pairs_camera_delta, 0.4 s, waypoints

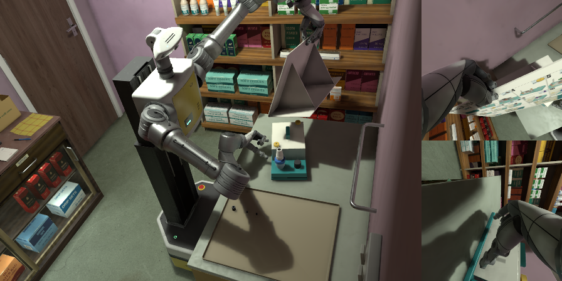R 261 38 1636, 85 47 22, 18 -67 72, 74, tips 9 -10 133, 17 112 134, 7 47 81, -11 43 72. L 405 -419 1447, -10 68 73, -92 -34 19, 0, tips 17 -43 134, 26 -54 135, 6 -58 136, -11 -46 60. Base. Camera 1168, -18 -74 -65

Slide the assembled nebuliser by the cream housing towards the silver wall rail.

R: position x=+0 y=+0 z=+0 rotation rx=+0.5 ry=+0.0 rz=+0.3 grip=-1 thumb thumb_x=+0 thumb_y=+0 thumb_z=+0 index index_x=+0 index_y=+0 index_z=+0 middle middle_x=+0 middle_y=+0 middle_z=-1 ring ring_x=+0 ring_y=+0 ring_z=+0 | L: position x=-1 y=-2 z=+3 rotation rx=+0.2 ry=-0.3 rz=+0.2 thumb thumb_x=-2 thumb_y=-31 thumb_z=-15 index index_x=-5 index_y=+13 index_z=-7 middle middle_x=-1 middle_y=+15 middle_z=-8 ring ring_x=+0 ring_y=+1 ring_z=+1 | base forward=+0 left=+0 turn_left=+0.0
